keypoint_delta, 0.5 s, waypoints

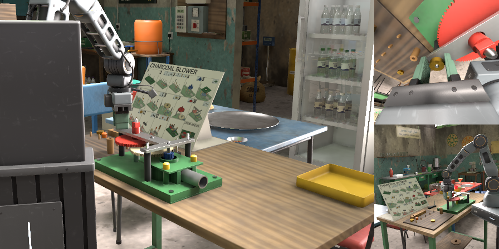R -202 346 1400, 0 100 1, 30 1 -95, 34. Base. Camera 474, 0 24 97, 100 -1 0

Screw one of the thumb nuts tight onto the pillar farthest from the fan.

R501499499462501462535500541 B500500500
